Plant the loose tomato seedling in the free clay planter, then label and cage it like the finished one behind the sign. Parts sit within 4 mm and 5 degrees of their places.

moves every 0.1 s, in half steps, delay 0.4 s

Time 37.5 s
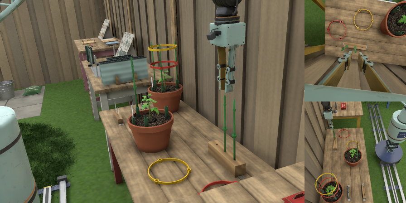C520 R567585509500600500468500595027e478430477

R500520500
hold
hold
R500500500500500500473
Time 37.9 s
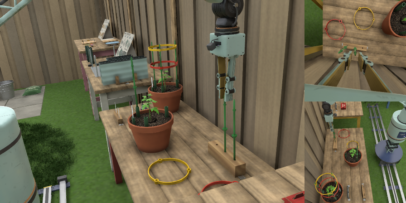C520 R567595509499600500468500595027e481435478

hold
hold
hold
hold
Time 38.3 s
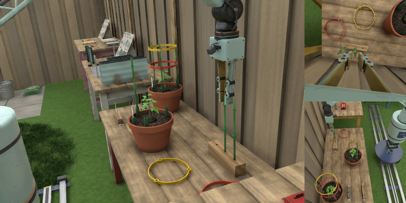C520 R567598509500600500468500595027e482437478

hold
hold
hold
R500470500
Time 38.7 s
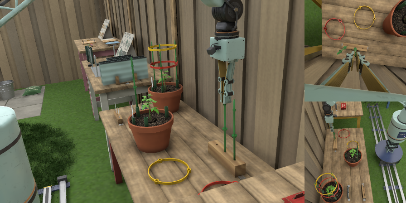C520 R567598509500600500468500595006e482437478

R500438500
R498412499
R498410501
R480408507
R459406514
R439412521
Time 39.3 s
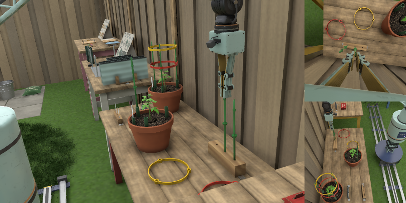C520 R567589509500600501468500595006e480433477

R425422526
R415432531
R411438532
R406444535
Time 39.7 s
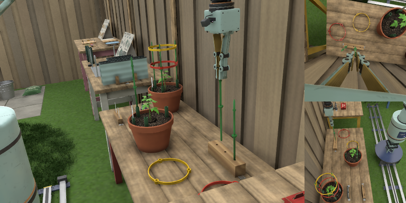C520 R561570511501600501468500595006e471421475

R402450534
R400458536
R397466537499500504500
R395472539
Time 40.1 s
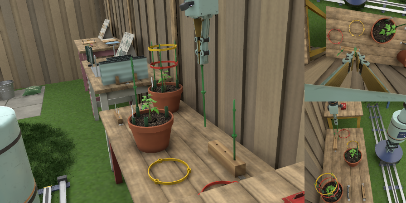C520 R543556517502600500468500595006e455406476

R393476538
R393482538
R394490540
R392496540
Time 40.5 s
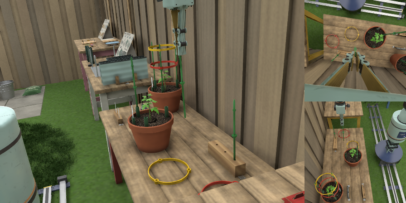C520 R522547525502600500468501595006e439394478

R395500539
R408504534
R429508527
R461508515
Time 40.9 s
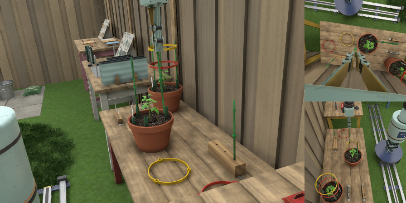C520 R500544533502600500468501595006e424387479

R486504505
hold
hold
hold
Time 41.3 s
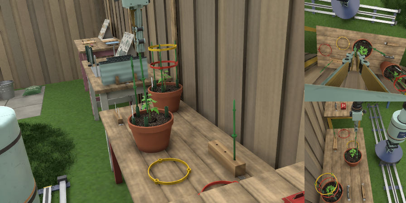C520 R482544539502600499468501595006e413382481

hold
hold
R501512502
R501526502
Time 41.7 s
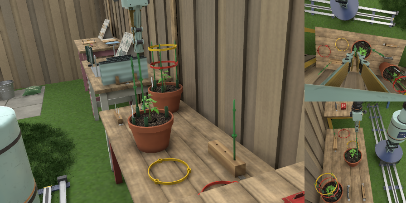C520 R482544539500600500468500595006e413383482

R501534502
R500530500
R502528501
R502528501
R500516500
